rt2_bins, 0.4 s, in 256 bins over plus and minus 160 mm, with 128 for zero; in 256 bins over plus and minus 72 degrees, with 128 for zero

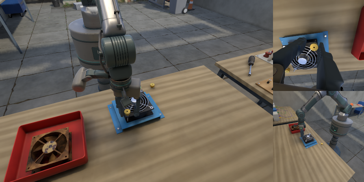R 702 -56 81, -1 0 -100, -43 -90 0, 38. Camera 1027 -149 503, -67 30 -68, 40 92 1

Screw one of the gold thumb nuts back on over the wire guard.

0 128 129 128 128 128 128 255
